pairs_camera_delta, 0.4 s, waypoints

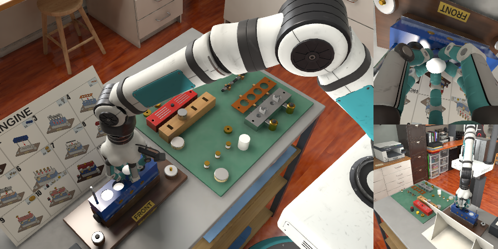R -152 117 951, -1 62 78, -98 16 -14, 25, tips 0 -20 147, 19 -7 146, 12 17 147, -12 17 146, -19 -6 147. Base. Camera 951, 1 -63 -78

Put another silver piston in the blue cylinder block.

position x=-1 y=+7 z=+7 grip=-15 thumb thumb_x=+0 thumb_y=+9 thumb_z=-5 index index_x=-12 index_y=+4 index_z=-7 middle middle_x=-9 middle_y=-12 middle_z=-7 ring ring_x=+8 ring_y=-10 ring_z=-6 little little_x=+13 little_y=+4 little_z=-7
